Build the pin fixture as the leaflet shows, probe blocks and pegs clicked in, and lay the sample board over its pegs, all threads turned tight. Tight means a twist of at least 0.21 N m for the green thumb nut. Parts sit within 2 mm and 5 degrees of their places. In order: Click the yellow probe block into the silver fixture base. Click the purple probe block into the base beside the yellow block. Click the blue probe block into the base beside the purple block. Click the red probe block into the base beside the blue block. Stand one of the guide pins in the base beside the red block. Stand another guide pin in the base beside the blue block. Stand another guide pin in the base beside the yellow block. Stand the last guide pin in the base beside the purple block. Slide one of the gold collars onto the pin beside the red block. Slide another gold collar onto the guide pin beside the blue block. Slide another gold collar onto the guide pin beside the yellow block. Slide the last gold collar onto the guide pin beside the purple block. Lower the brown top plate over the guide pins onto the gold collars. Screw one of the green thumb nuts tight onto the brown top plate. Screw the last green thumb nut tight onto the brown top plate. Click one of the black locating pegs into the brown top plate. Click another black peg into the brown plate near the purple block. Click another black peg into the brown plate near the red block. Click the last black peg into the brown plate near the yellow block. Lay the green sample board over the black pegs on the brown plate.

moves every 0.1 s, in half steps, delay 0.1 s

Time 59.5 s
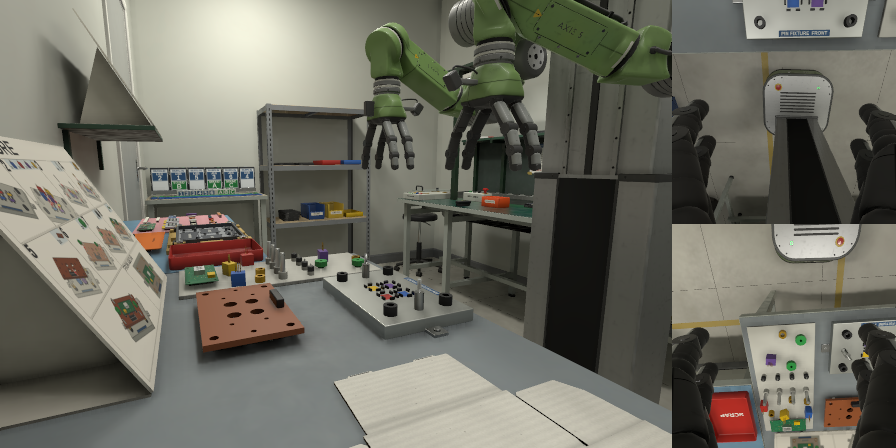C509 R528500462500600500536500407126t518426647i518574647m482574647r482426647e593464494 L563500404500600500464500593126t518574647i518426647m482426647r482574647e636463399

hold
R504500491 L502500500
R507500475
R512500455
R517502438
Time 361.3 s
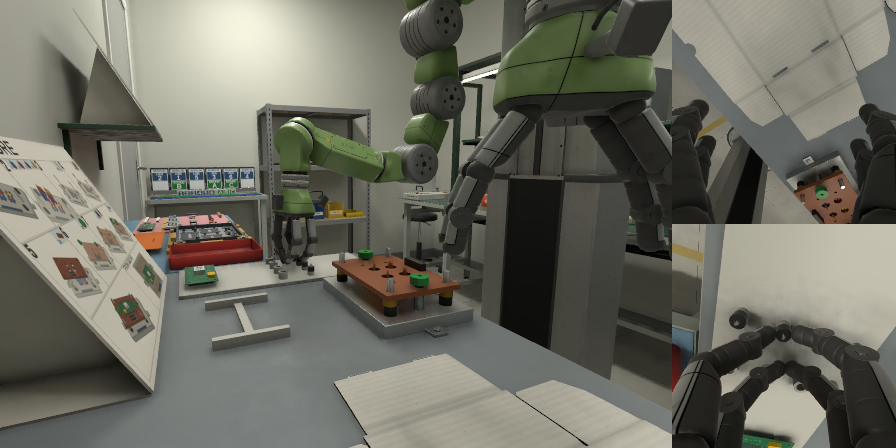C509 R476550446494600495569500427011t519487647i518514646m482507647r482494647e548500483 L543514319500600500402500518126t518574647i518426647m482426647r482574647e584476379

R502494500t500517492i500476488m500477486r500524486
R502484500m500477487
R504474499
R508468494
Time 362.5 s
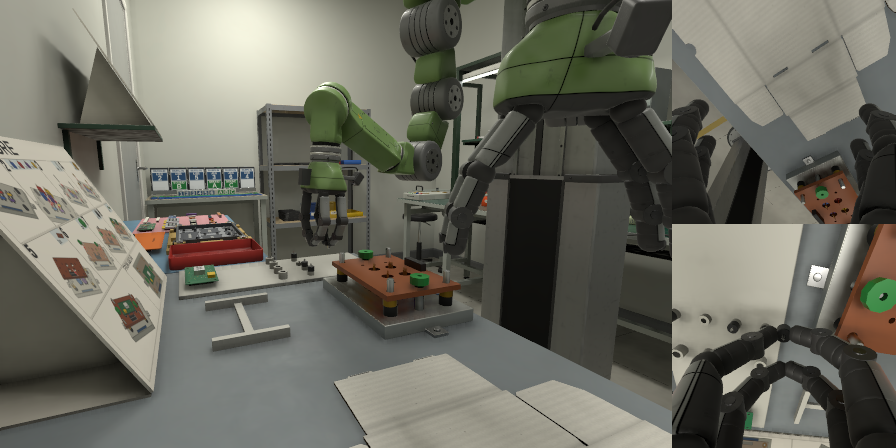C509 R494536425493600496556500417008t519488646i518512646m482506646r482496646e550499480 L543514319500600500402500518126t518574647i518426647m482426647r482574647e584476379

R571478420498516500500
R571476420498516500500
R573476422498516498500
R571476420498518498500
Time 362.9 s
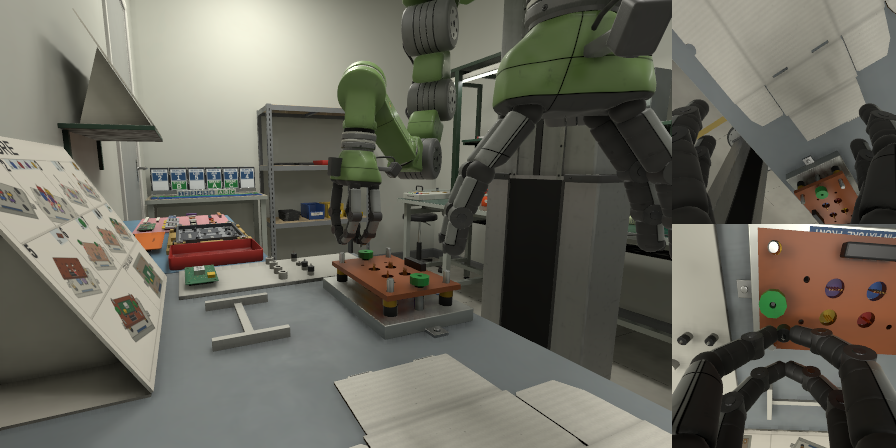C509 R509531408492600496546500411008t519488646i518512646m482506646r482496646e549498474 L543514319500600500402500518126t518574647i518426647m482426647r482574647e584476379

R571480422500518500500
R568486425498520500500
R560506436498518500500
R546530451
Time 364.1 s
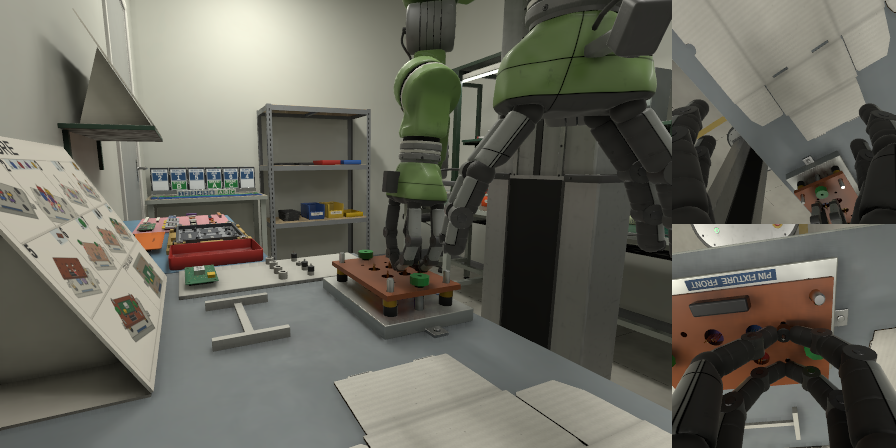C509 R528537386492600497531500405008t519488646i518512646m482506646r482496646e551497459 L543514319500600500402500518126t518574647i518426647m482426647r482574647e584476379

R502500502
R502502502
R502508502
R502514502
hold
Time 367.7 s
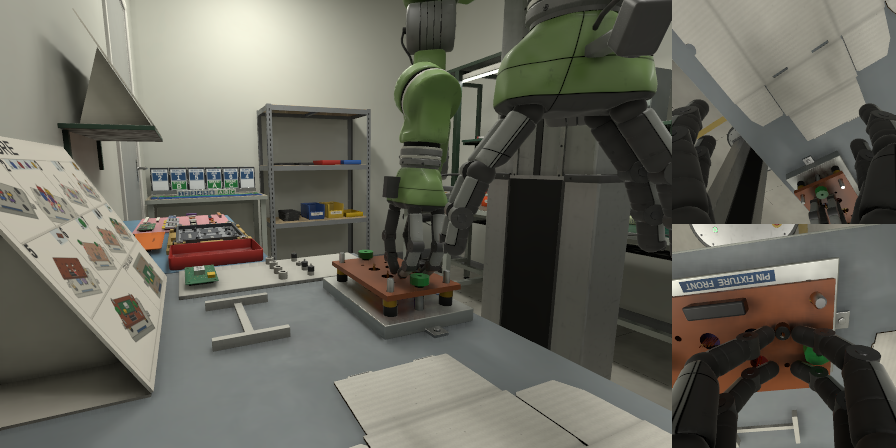C509 R528539386492600497531500405014t519485646i518515646m482514646r482486646e551497460 L543514319500600500402500518126t518574647i518426647m482426647r482574647e584476379

hold
Rr500499500
Rt500504500i500496500m500495500r500504500
Rm500495500
Rt500502500i500495500r500504500
Rt500499500i500501500m500495500r500505500
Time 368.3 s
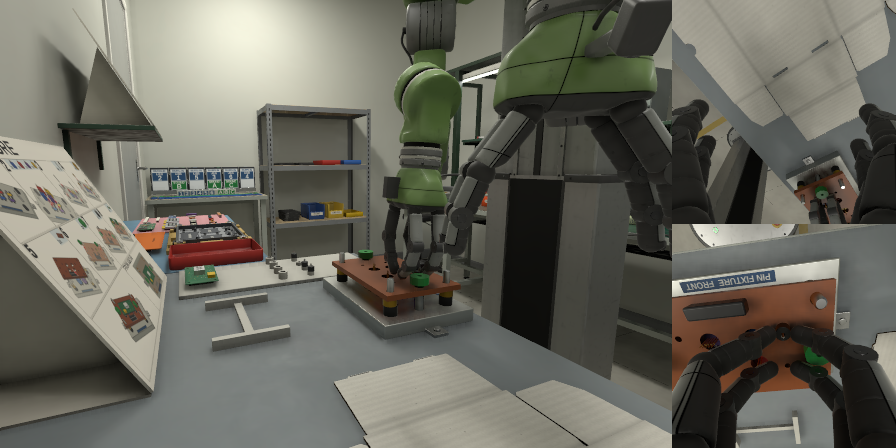C509 R528539386492600497531500405011t519486647i518513647m482512647r482487646e551497460 L543514319500600500402500518126t518574647i518426647m482426647r482574647e584476379

Rm500495500
Rm500495500r500505500
Rm500496500r500505500
Rt500505498i500492497m500494497r500506497
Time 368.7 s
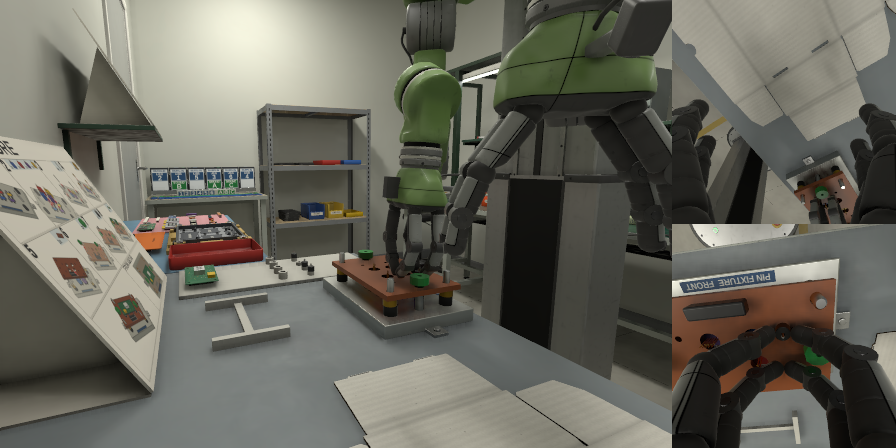C509 R529539386492600497531500405013t519485647i518514647m482507647r482492647e551497460 L543514319500600500402500518126t518574647i518426647m482426647r482574647e584476379

Rt500511496i500484494m500487493r500513493
Rt500515494i500479491m500481489r500519489
R502500502r500518490
R501504504
R501508504t500512495i500484493m500484492r500515492
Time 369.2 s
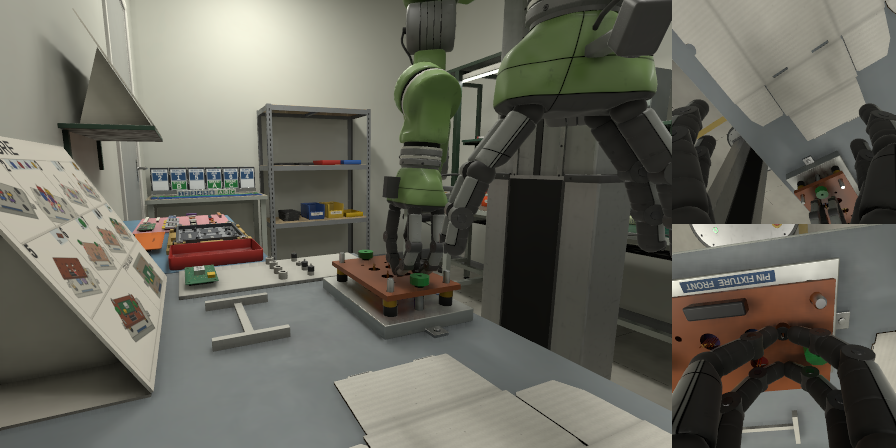C509 R529539386492600497531500405007t519488646i518511646m482505646r482494645e551497460 L543514319500600500402500518126t518574647i518426647m482426647r482574647e584476379

R501510504
R502510502i500483492m500483491r500516491
Rt500513494i500481492m500482491r500517491
hold
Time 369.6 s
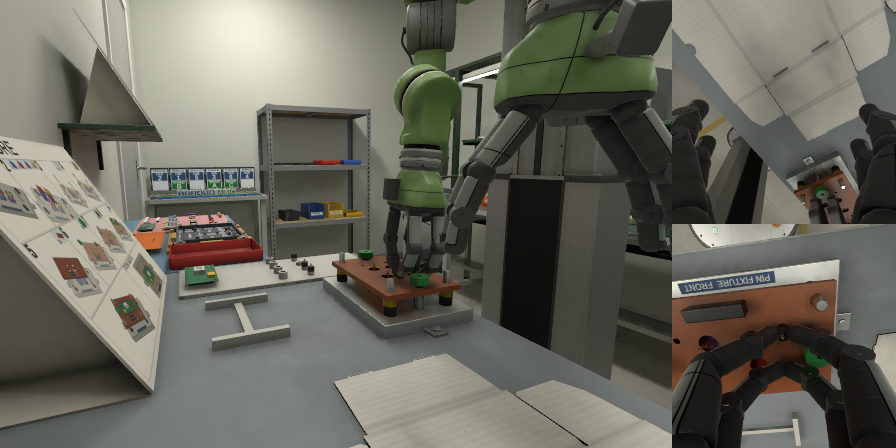C509 R529540386492600497531500405007t519488646i518511646m482505646r482494645e551498460 L543514319500600500402500518126t518574647i518426647m482426647r482574647e584476379

R501506504500500500500
hold
Rt500507497i500490496m500491496r500509496
R501504504500502500500t500499500i500499500m500499500r500501500
R501502504i500501500m500501500r500499500
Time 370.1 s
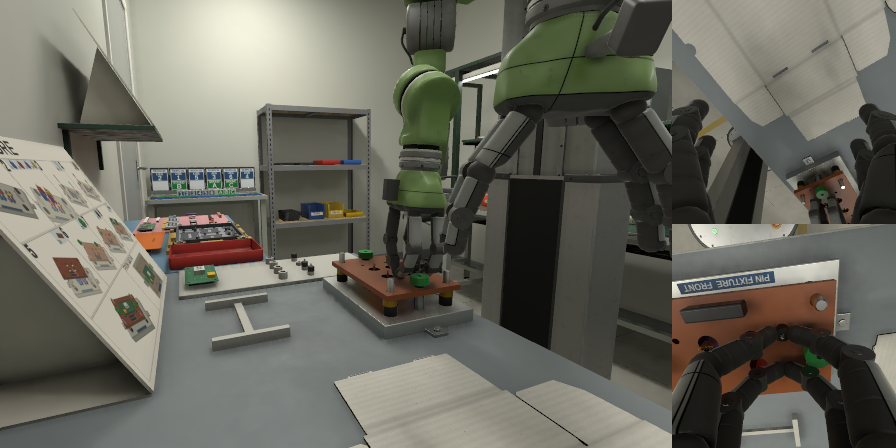C509 R529540386493600497531499405008t518487646i518511646m482505646r482494646e551498460 L543514319500600500402500518126t518574647i518426647m482426647r482574647e584476379

Rt500499500i500501500m500501500r500499500
Rt500498500i500502500m500502499r500498499
Rt500497500i500502500m500502500r500498500
Rt500497500i500502500m500502500r500498500
R500500502500498502500t500497500i500502500
R500488502i500502500
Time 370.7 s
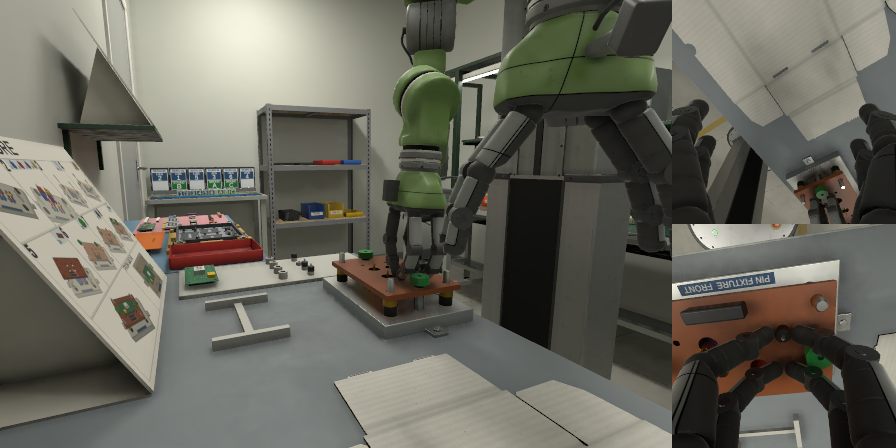C509 R529540386493600497530499405014t518484646i518514646m482508646r482491646e551498460 L543514319500600500402500518126t518574647i518426647m482426647r482574647e584476379

R499470504i500502500
R488460518500502500500t500500501i500501500m500504500r500496500
R466464540500506500500t500502500m500506500r500495500
R450476558500514500500t500502500m500506500
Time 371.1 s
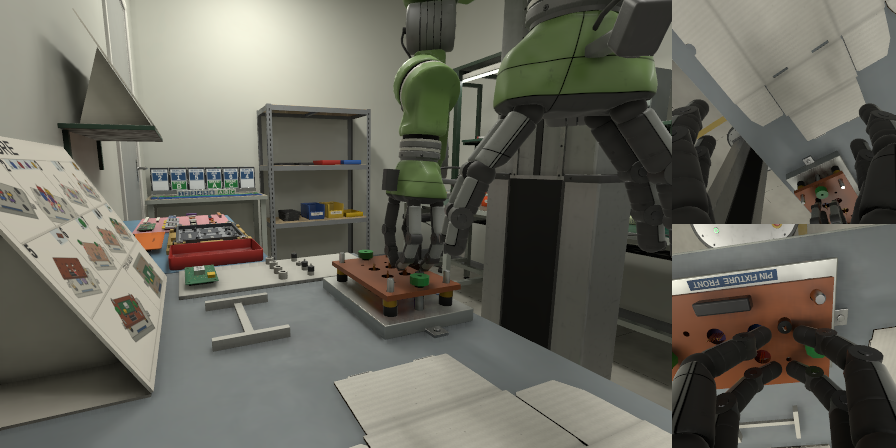C509 R527535388492600497530500405018t518482646i518516646m482511646r482489646e550497462 L543514319500600500402500518126t518574647i518426647m482426647r482574647e584476379

R439490570500524500500r500497500
R431500579502530500500i500500501r500498501
R426504584502530500500
R421504587502530500500
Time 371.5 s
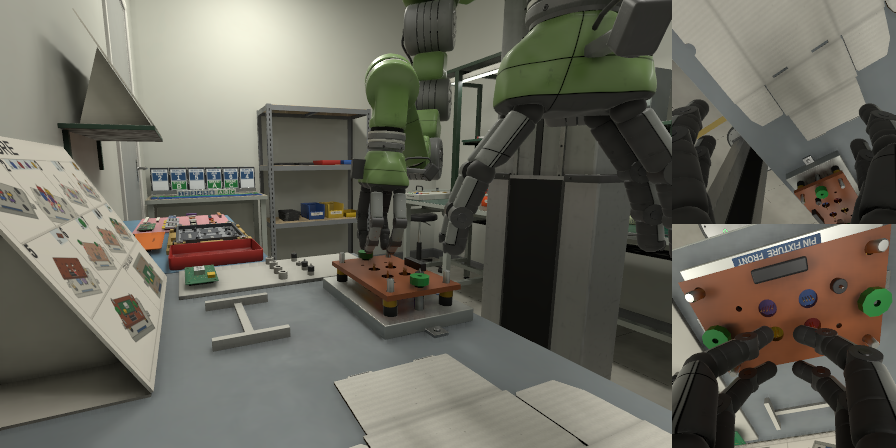C509 R516533401492600498516499401016t518484646i518516646m482515646r482485646e549498468 L543514319500600500402500518126t518574647i518426647m482426647r482574647e584476379

R420506591502528500500
R422506593502528500500
R422504591502528500500
R423506587502530502500
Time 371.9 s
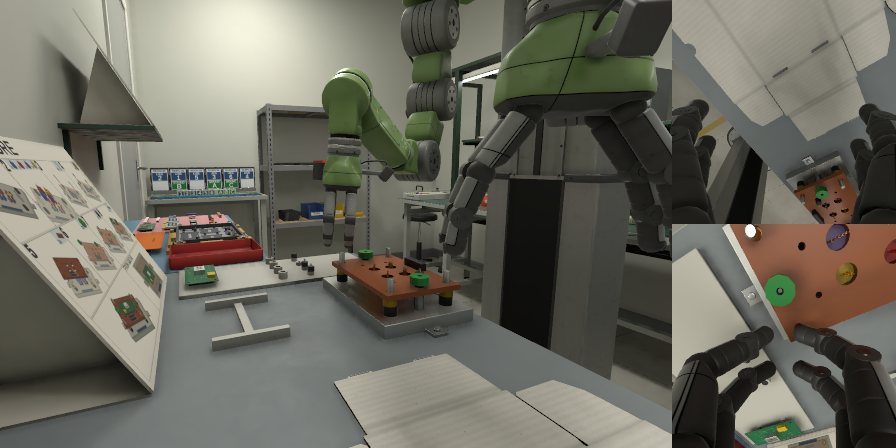C509 R499534419493600500496499400016t518484646i518516647m482516646r482484647e548499476 L543514319500600500402500518126t518574647i518426647m482426647r482574647e584476379

R429508580502534502500
R439518572500530502500
R447532562502520500500
R459542546
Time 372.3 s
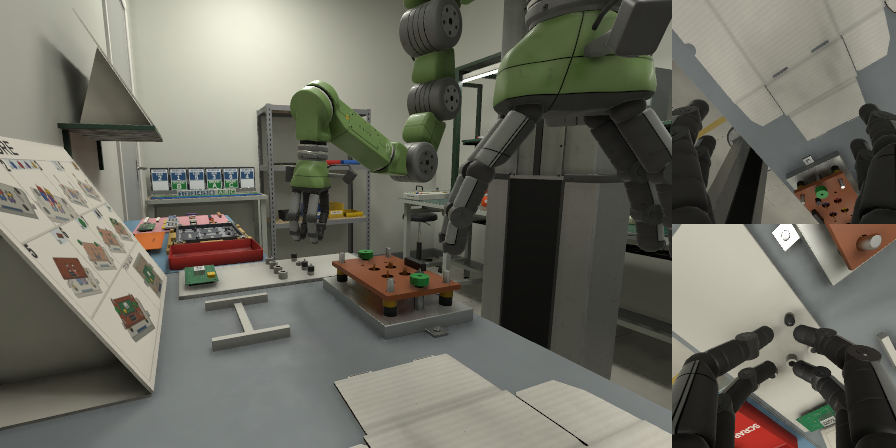C509 R485536435493600501475499403016t518484646i518516647m482516646r482484647e546500479 L543514319500600500402500518126t518574647i518426647m482426647r482574647e584476379

R478544526
R492532510500500502500
R499516504
hold
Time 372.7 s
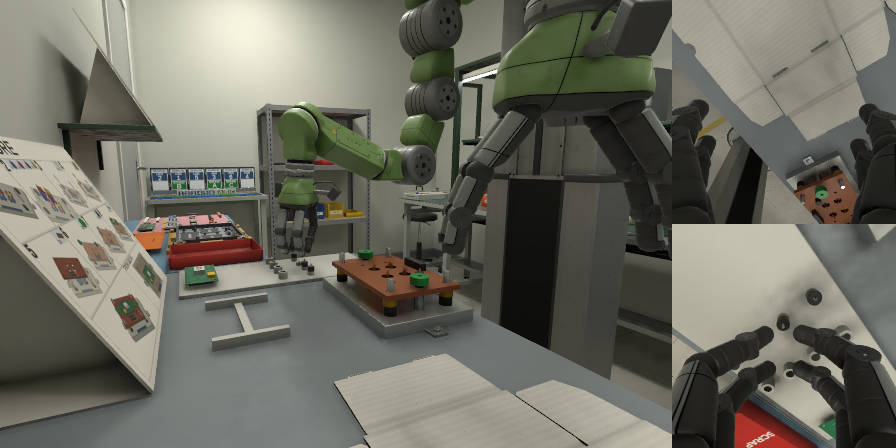C509 R479545441493600502471500404016t518484646i518516647m482516646r482484647e546501480 L543514319500600500402500518126t518574647i518426647m482426647r482574647e584476379

hold
hold
hold
R500508502t500497501i500503500m500504501r500496500
R500518502
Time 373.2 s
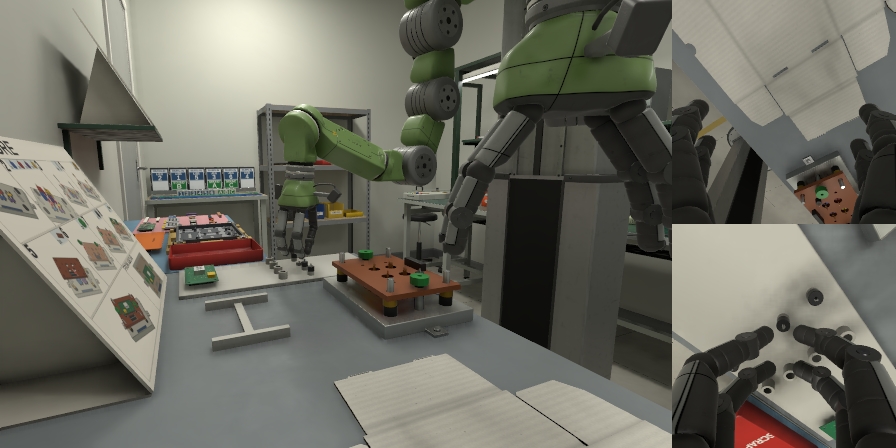C509 R479545441493600502471500404016t518484646i518516647m482516646r482484647e546501480 L543514319500600500402500518126t518574647i518426647m482426647r482574647e584476379

R502524502t500497500m500503500r500497500
R502522502
R502512500
hold
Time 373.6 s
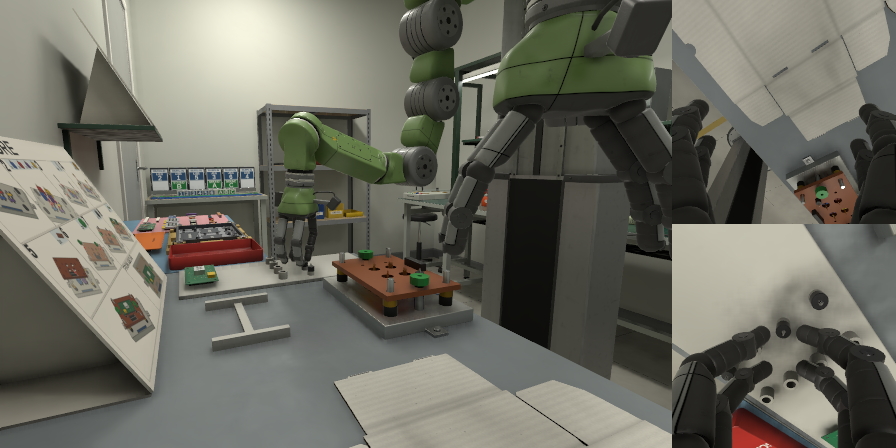C509 R479549442493600502471500404022t518481647i518519647m482519647r482481647e547502481 L543514319500600500402500518126t518574647i518426647m482426647r482574647e584476379

hold
hold
R502500502
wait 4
R503500503
hold
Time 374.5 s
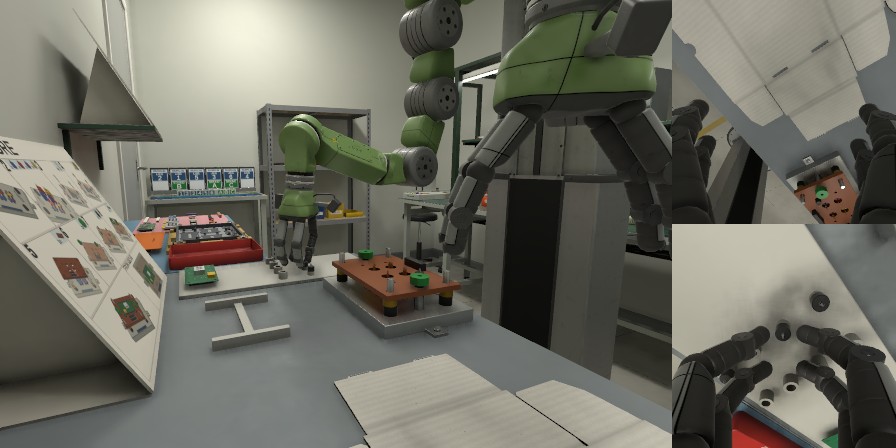C509 R479550442493600502471500404023t518480646i518519647m482519646r482481647e547502481 L543514319500600500402500518126t518574647i518426647m482426647r482574647e584476379

hold
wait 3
Rt500505500i500494500m500495500r500506500
hold
Ri500494500r500506500
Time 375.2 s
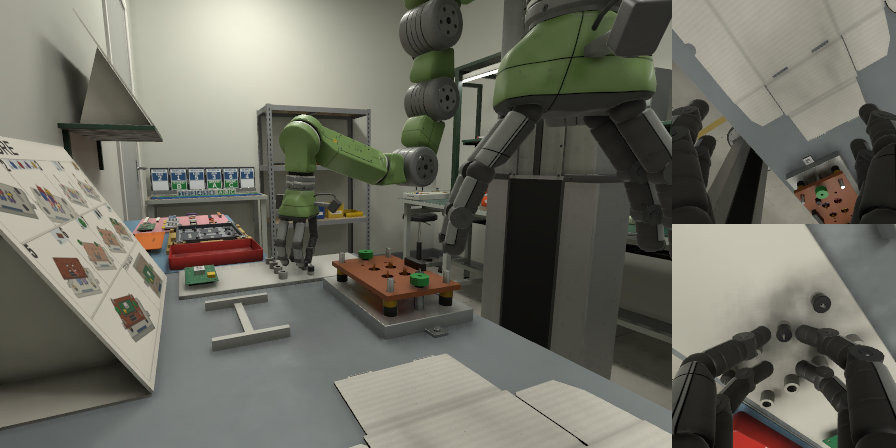C509 R479550442493600502471500404018t518483646i518517647m482517646r482483647e547502481 L543514319500600500402500518126t518574647i518426647m482426647r482574647e584476379

Rt500505500i500494499m500495500r500506499
Ri500494499m500495500r500506499
Rt500499500i500499500m500495500r500505500
Rm500495500r500505500
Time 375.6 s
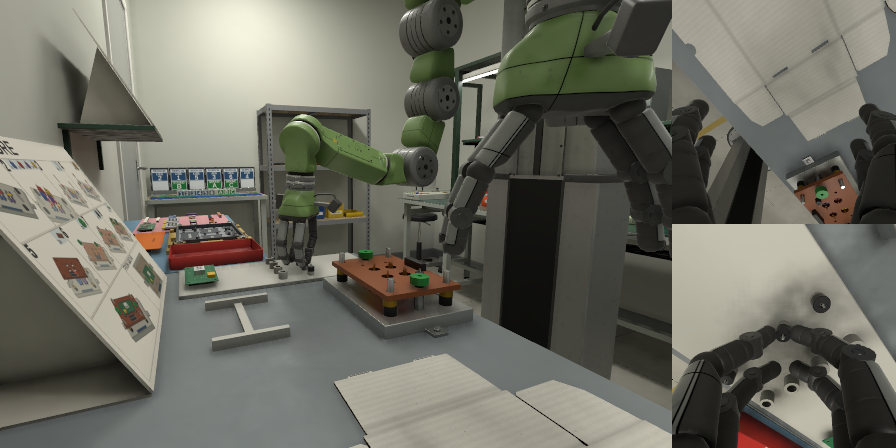C509 R479550442493600502471500404011t518486647i518513647m482511647r482490646e547502481 L543514319500600500402500518126t518574647i518426647m482426647r482574647e584476379

Rm500495500r500504500
Ri500499499m500495500r500504500
Rt500504499i500493497m500496498r500504498
Rt500510496i500484493m500487493r500513493
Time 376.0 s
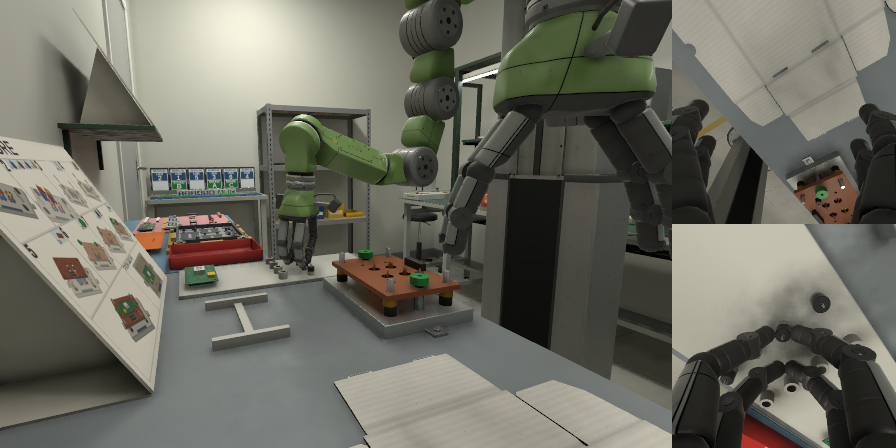C509 R479550442493600502471500404012t518485647i518513647m482507647r482493647e547502481 L543514319500600500402500518126t518574647i518426647m482426647r482574647e584476379

Rt500516493i500476489m500479488r500521488
R502494502t500517492i500475487m500478487r500522487
R502484502r500522487
R504472499
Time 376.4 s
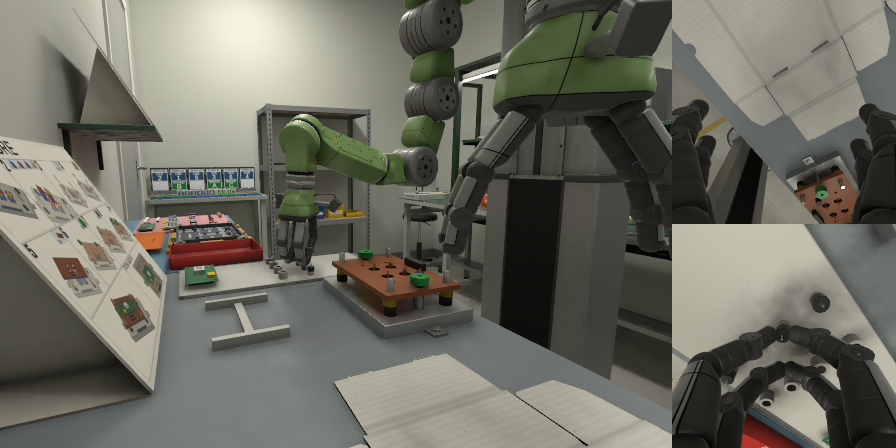C509 R479549442493600502471500404008t518487646i518511646m482506645r482495645e547502481 L543514319500600500402500518126t518574647i518426647m482426647r482574647e584476379

R510466494
R522462484500494500500
R540462470500484500500
R558464454500468500500
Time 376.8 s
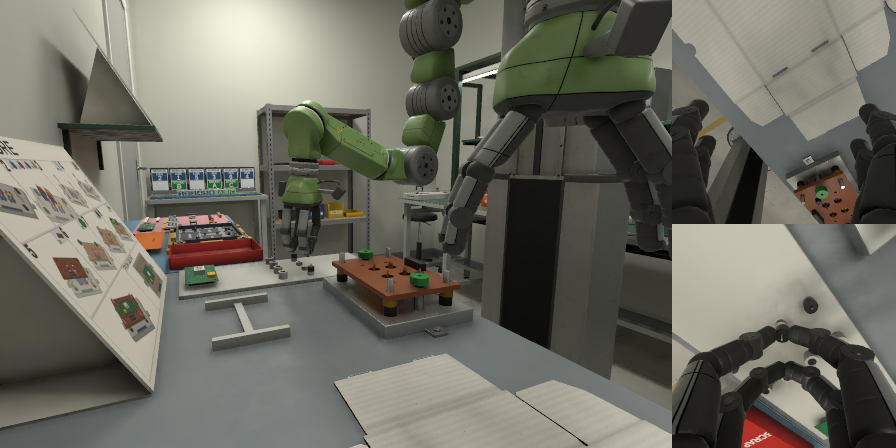C509 R482542439492600502474500404008t518487646i518511646m482506645r482495645e547501481 L543514319500600500402500518126t518574647i518426647m482426647r482574647e584476379

R573466441500452500500
R585468433500444500500
R590468428500444500500
R590470430500444498500
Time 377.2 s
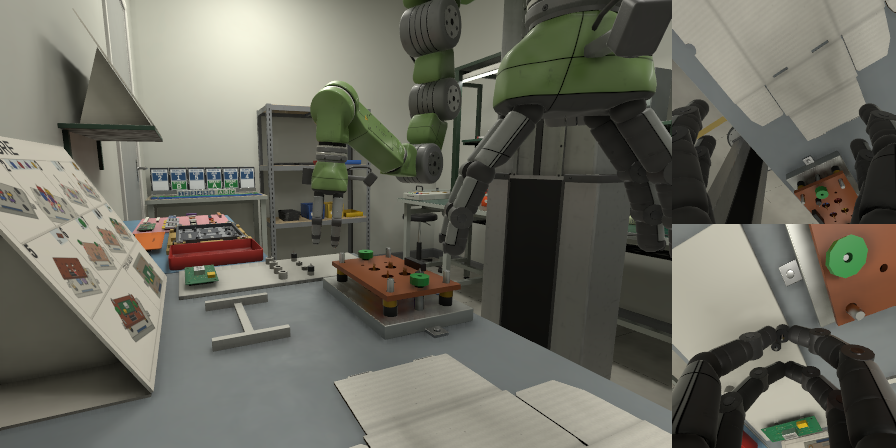C509 R499534425491600499512500401008t518487646i518511646m482506645r482495645e551500480 L543514319500600500402500518126t518574647i518426647m482426647r482574647e584476379

R587474431500440498500
R577488439498448498500e507488487
R564508451498466498500e507496489
R544524467498484498500e505504497
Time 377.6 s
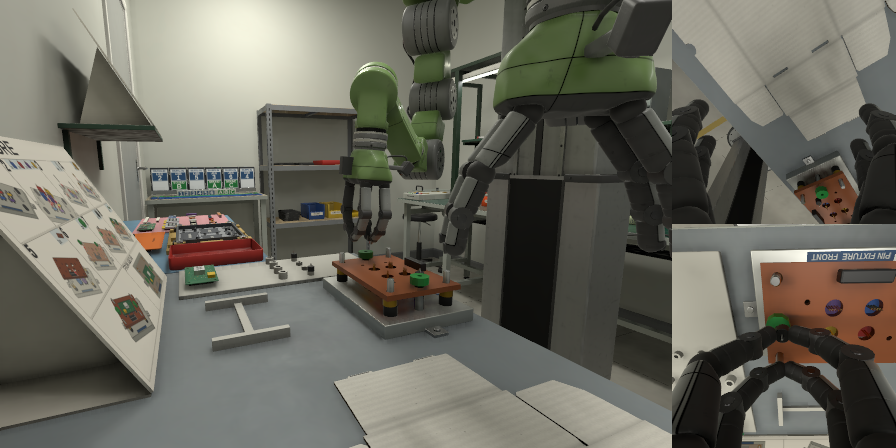C509 R514531413492600497543501410008t518487646i518511646m482506645r482495645e552498478 L543514319500600500402500518126t518574647i518426647m482426647r482574647e584476379

R524532485
R509526496
hold
hold
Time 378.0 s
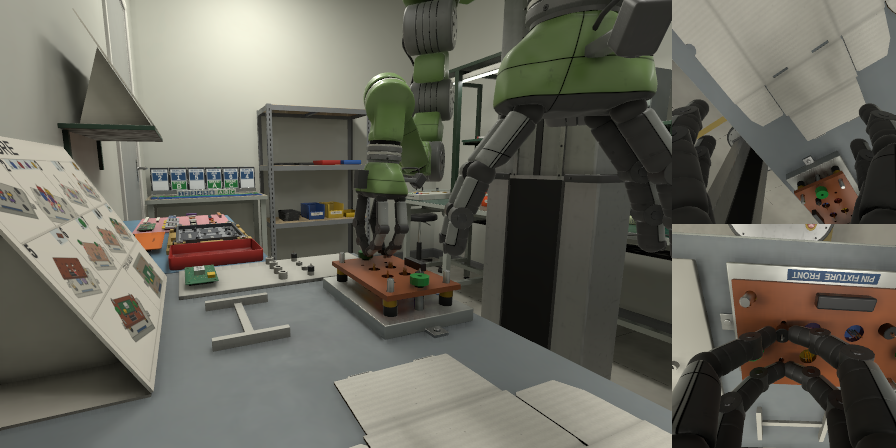C509 R518537409493600497547500412008t518487646i518511646m482506645r482495645e553499478 L543514319500600500402500518126t518574647i518426647m482426647r482574647e584476379

hold
hold
hold
R502502502
hold
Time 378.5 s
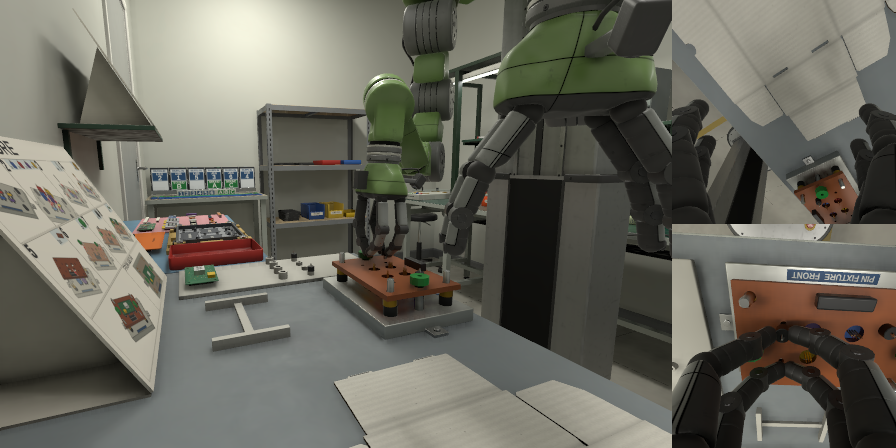C509 R518537409493600496547500412008t518487646i518511646m482506645r482495645e553499478 L543514319500600500402500518126t518574647i518426647m482426647r482574647e584476379

R504508501
R504512501
R502510502
hold
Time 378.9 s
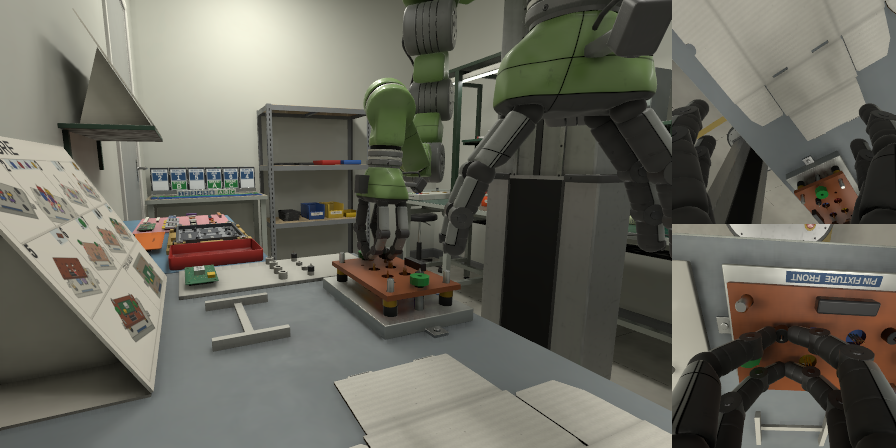C509 R519539409493600496547500412007t518487646i518510646m482506645r482495645e553500478 L543514319500600500402500518126t518574647i518426647m482426647r482574647e584476379

hold
R502504502t500519491i500472485m500475485r500525485
R502508502t500523488i500466480m500469480r500531479
R502516502t500524487i500466479m500468479r500532478
R502524502i500466479
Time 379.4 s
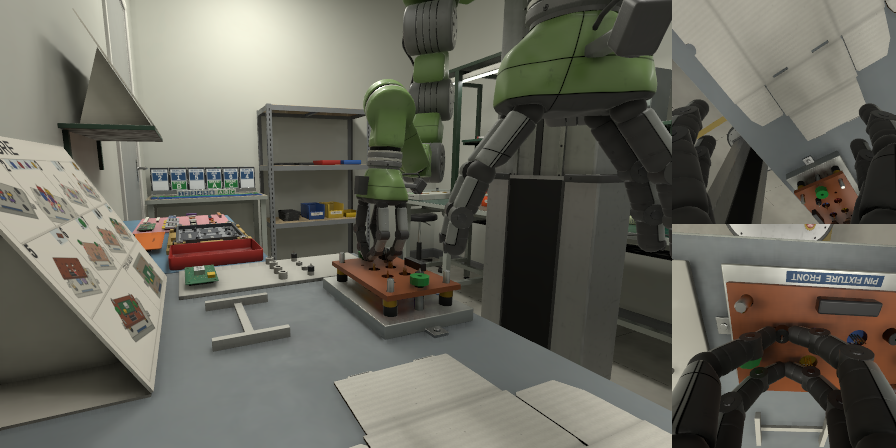C509 R519540409493600496547500412007t518487646i518510646m482505645r482496645e553500479 L543514319500600500402500518126t518574647i518426647m482426647r482574647e584476379

R502522502
hold
hold
hold
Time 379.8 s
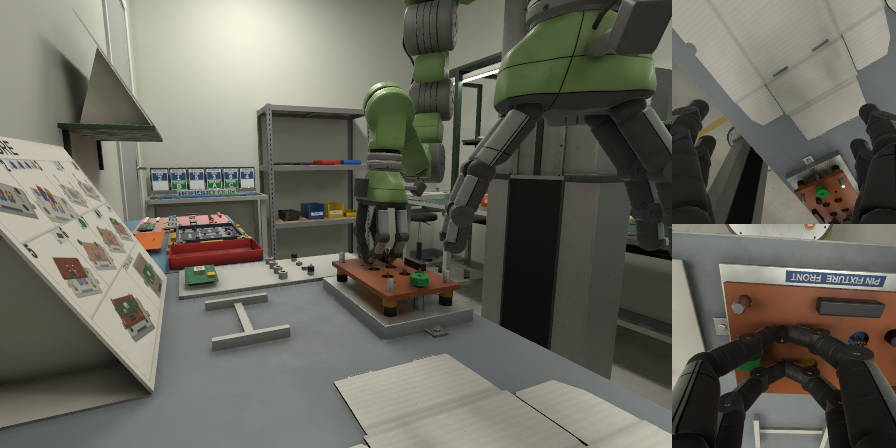C509 R519540409493600496547500412007t518487645i518510645m482505645r482496645e553500478 L543514319500600500402500518126t518574647i518426647m482426647r482574647e584476379

R501512504
R501504504500500502500
R501500504
R502496502
